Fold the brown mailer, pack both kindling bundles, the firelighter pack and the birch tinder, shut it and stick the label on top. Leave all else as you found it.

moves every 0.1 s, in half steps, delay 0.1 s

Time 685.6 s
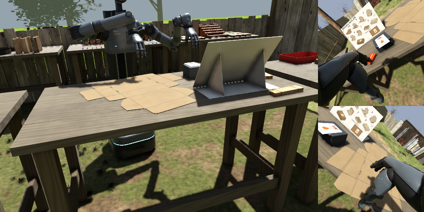C523 R465559616500600499540499408096t517487622i529606624m506607625r482607621e368522618 L557558674500600500459500591096t517513622i529394623m506393625r482393621e531567764

hold
R500496500 L500496500
R500486500e500486500 L500486500e500486500
R500474500e500472500 L500472500e499472501
R500462500e500460500 L499462501e499460501
R499452501e500456500 L499452501e501456499
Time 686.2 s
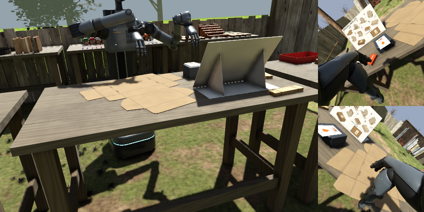C523 R466555616500600499540499408096t517487622i529606624m506607625r482607621e368519618 L557554674500600500459500591096t517513622i529394623m506393625r482393621e531564764

R499444501e500452500 L500446500e504452496
R500450500e500454500 L500450500e503454497
R500456500e500456500 L500456500e500456500
R500456500e500456500 L500456500e500456500
R500456500e500456500 L500456500e500456500
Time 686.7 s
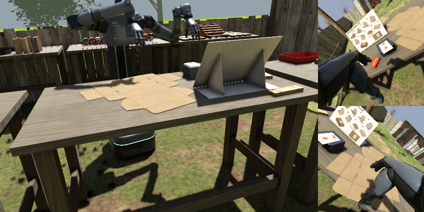C523 R465541616500600499540499408096t517487622i529606624m506607625r482607621e368506618 L557540674500600500459500591096t517513622i529394623m506393625r482393621e532551763

R500460500e500458500 L500458500e499458501
R500458500e500456500 L500458500e499458501
R500458500e500458500 L500460500e499458501
R499454499e500456500 L500456500e500456500
R499456501e500456500 L499456501e500456500
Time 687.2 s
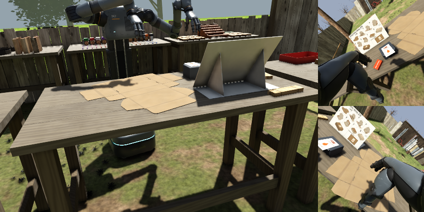C523 R466529616500600499540499408096t517487622i529606624m506607625r482607621e368494618 L557528674500600500459500591096t517513622i529394623m506393625r482393621e532539763

R500462500e500458500 L499462501e499460501
R500472500e500466500 L500472500e496466504
R500484500e499480499 L500484500e496478504
hold
hold
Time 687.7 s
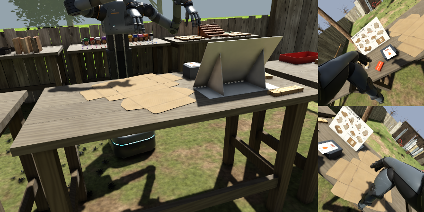C523 R465522616500600499540499408096t517487622i529606623m506607625r482607621e368484618 L557521674500600500459500591096t517513622i529394623m506393625r482393621e531530764

hold
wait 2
Lm500501500
Lm500515500r501508501
Lm500547486r503537497
Li500501500m500555466r505562472
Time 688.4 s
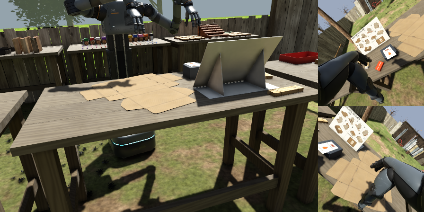C523 R465522616500600499540499408096t517487622i529606624m506607625r482607621e368485618 L557521674500600500459500591096t517513622i529394623m506397625r482395621e531530764

Lm500541454r504554453
Lm500518465r501527452
hold
Lr500500490
Lr500500497
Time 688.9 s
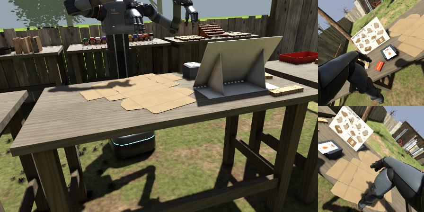C523 R465522616500600499540499408096t517487622i529606623m506607625r482607621e368485618 L557521674500600500459500591071t517513622i529395624m506456576r487460570e531530764

Rm500499500
Rm500485500r501492501
Rm500453486r503463497
Ri500499500m500445466r505438472
Rm500458454r504447451
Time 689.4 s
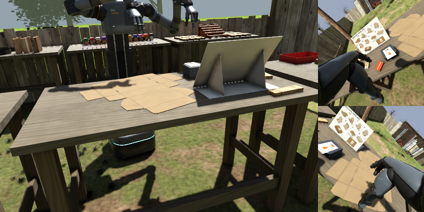C523 R465522616500600499540499408086t517487622i529606624m506573618r484581621e368485618 L557521674500600500459500591071t517513622i529395624m506457575r487460567e531530764

Rm500482465r501473456
Rr500494476
hold
Rr500500495
Rr500501496 L485508495499508501500t500495502i499510502
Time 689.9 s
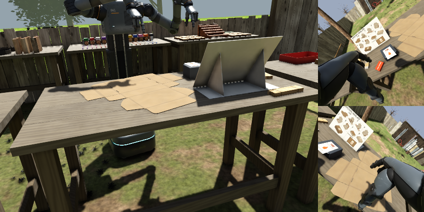C523 R465522616500600499540499408071t517487622i529605624m506544575r487539571e368485618 L557521674500600500459500591071t517513622i529395624m506457575r487460567e531530764

L459526486498522504500t500489502i498516500
L436542478497536506500i499515498
L419552472496546507500t500489500i499511492
L408558469495552510500t500490495i499511486
L405560469495556510500t500490490i500504493
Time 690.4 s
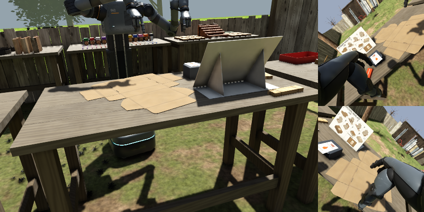C523 R465522616500600499540499408071t517487622i529605624m506544575r487540567e368485618 L541531669495600498488501599046t517499624i527416619m506457575r487460567e527535765

L405558469494556508500t500489486i500503494
L402558466494554505500t500492496i500503499m500500499r500500499
L402556466494554503500t500501501i500502497
L401554467493556501500t500499498i500499500
L401554467492556500500t501494497i500505499m500500499r500499499e497518467
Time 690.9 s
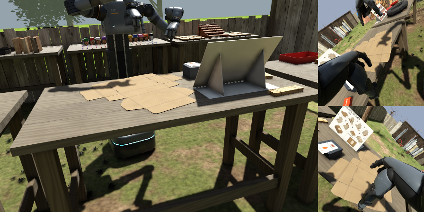C523 R466522616500600499540499408071t517487622i529605624m506544575r487540567e368484618 L514547660489599498539506592032t517488615i527422611m506456575r487460566e524540762

L401554467490554498500t500500497i500500499m500500501r500500501e497518459
L401552467492554497500t500501500i500501499m500500501r500500501e501516452
L402550469492554497500t500497499i500504498m500500498r500500498e502514443
L412544470492548497500t500501500i500499500m500499500r500499500e497514445
L429536477493540498500t500496497i500502499m500500499r500500499
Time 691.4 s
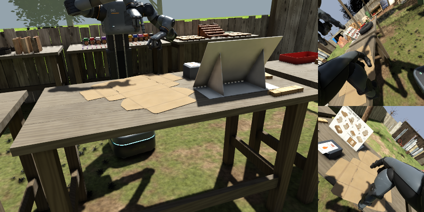C523 R465522616500600499540499408071t517487622i529605624m506544575r487540567e368485618 L487562651490599496579510560027t518484611i526425609m506456574r487460565e524544750

L454524486496526498500t500502498i501496501m500500501r500500501
L479512495m500500501
Lr500500501
L501500501500500500500
hold
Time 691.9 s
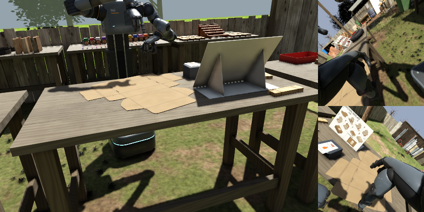C523 R465522616500600499540499408071t517487622i529605624m506544575r487540567e368484618 L479566649491599495588510547030t518486609i527422610m506456575r487460566e523546742

hold
B502500497
B507500487
B515500473
R497502494 L500500494 B523499458
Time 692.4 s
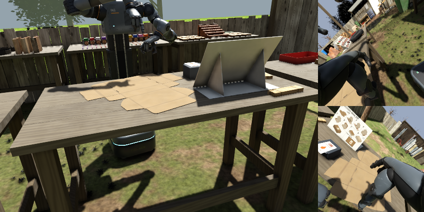C523 R464521614500600499538499408071t517487622i529605624m506544575r487540567e367484617 L478566646491599495589510544031t518486609i527422610m506456575r487460567e524546740

L497502491 B530499446
B535498438
L497500497500502500500 B539497432
B541497426
R497500500 L499500499 B542497427
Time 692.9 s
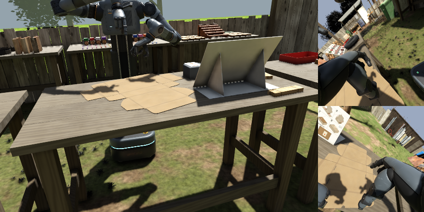C523 R441522588500600499517499401071t517487622i529605624m506544575r487540567e350484614 L462566616490599498597510523031t518486609i527422610m506456575r487460567e528546701

B541497429
B539497432
B536498438
B530498449
B524499459
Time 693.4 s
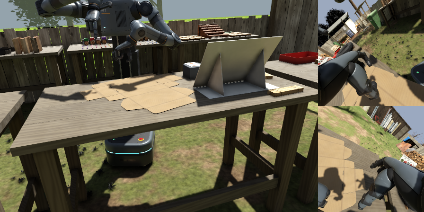C523 R409522566500600499491499400071t517487622i529605624m506544575r487540567e326485615 L437566588490599501599510497031t518486609i527422610m506456575r487460567e522546652

B517499471
R504498504 B509499486
R507498504 L504498504 B504499499
L505498506499498501500 B506499514
B514500529
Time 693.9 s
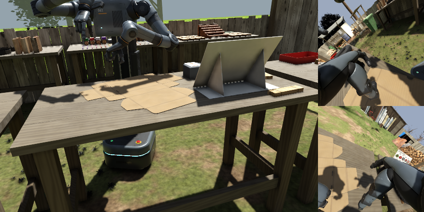C523 R400522561500600499484499401071t517487622i529605624m506544575r487540567e319485616 L429566581490599501599510490031t518486609i527422610m506456575r487460567e517546635

L503502497 B522500545
R502504487 B528501558
B533502568
L504500499 B536502575
R506500503 B537502575
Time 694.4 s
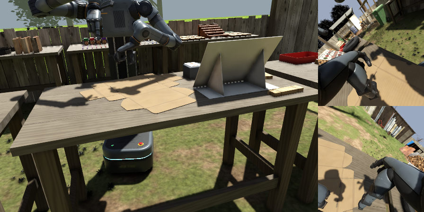C523 R423522544500600499503499400071t517487622i529605624m506544575r487540567e331484587 L447566570490599499599510510031t518486609i527422610m506456575r487460567e523546640

B536502574
B534502572
B531502564
B526502553
B519501539
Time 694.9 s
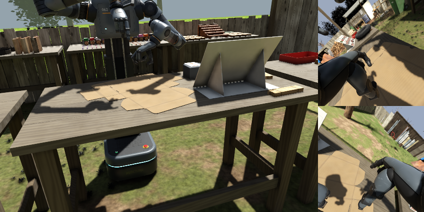C523 R457522531500600499527499404071t517487622i529605624m506544575r487540567e359485549 L475566561490599496593511534031t518486609i527422610m506456575r487460567e531546648

R496496504 L497498503 B511501522
B503501509
L491498503 B492501511
R494498503 L494498503 B480500525
B469500544
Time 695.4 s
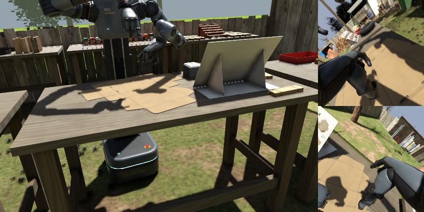C523 R467522531500600500535499406071t517487622i529605624m506544575r487540567e369484539 L482566563490599496591510541031t518486609i527422610m506456575r487460567e532546654

R504496513 L504496510 B460499557
R505496511 B454498566
L500498506 B453497570
B455497567
B460498557
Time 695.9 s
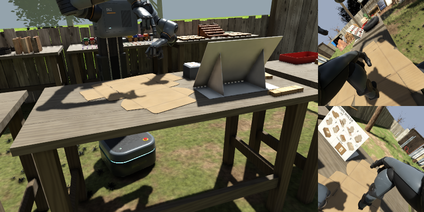C523 R483522566500600499555499417071t517487622i529605624m506544575r487540567e385484549 L491566601492599493579511561031t518486609i527422610m506456575r487460567e520546696

B467499545
R499502493 B477499531
B490500515
R502504493 L502502493
hold
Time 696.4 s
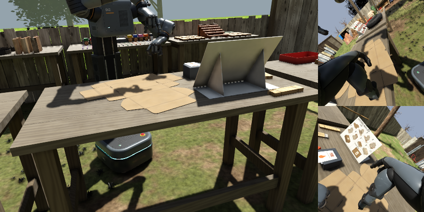C523 R487521586501600499565498424071t517487622i529605624m506544575r487540567e394484558 L491566621493599492570511570031t518486609i527422610m506456575r487460567e505546724

hold
hold
hold
hold
hold
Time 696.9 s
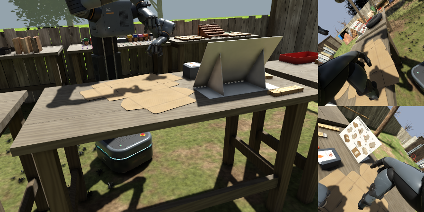C523 R487522585501600499565499424071t517487622i529605624m506544575r487540567e394484558 L491566620493599492571511570031t518486609i527422610m506456575r487460567e506546722

hold
R500500497
hold
R498500504
R500504508504500499500
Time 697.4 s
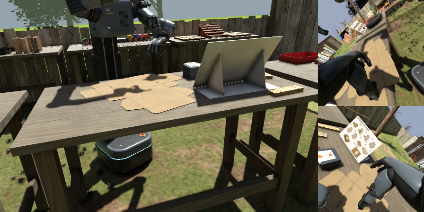C523 R487522585501600499565499424071t517487622i529605624m506544575r487540567e394484558 L491566620493599492571511570031t518486609i527422610m506456575r487460567e506546723

R500508514510500499500
R498512518518500499500
R496514528524500499500
R496514537530500497500e487516495
R496514545537500495500
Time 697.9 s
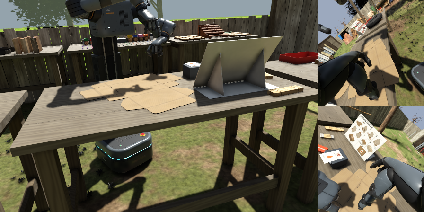C523 R487525591502599514565510425071t517487622i529605624m506544575r487540567e393488558 L491566620493599492571511570031t518486609i527422610m506456575r487460567e506546723

R496512551543502496500
R495506556548504496500e482532498
R494500561557508496500e477534499
R494490561564510495500e474540502
R497478561568514494500e469544502
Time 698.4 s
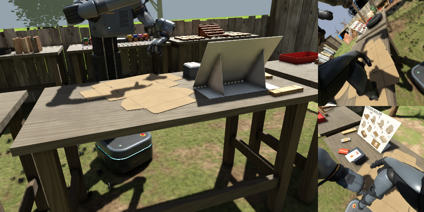C523 R486526607508582556563540434071t517487622i529605624m506544575r487540567e388495558 L491566620493599492571511570031t518486609i527422610m506456575r487460567e506546723

R498466554572518495500e469548505
R500452544579522497500e463552507
R503440527586524498500e460552510
R505428506591528500500e459552514
R509422480595534501500e454554518
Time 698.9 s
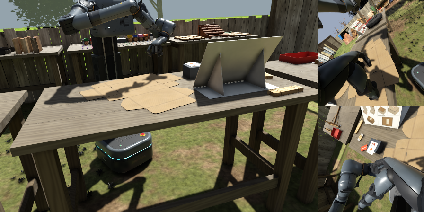C523 R487512620526523594555576466071t517487622i529605624m506544575r487540567e380508559 L491566620493599492571511570031t518486609i527422610m506456575r487460567e506546723

R510420452600540504500e448550521
R511426421603544507500e447552525
R510440391606546510500e445550529
R506456363613546515500e444548534
R499474344615546518500e447540534
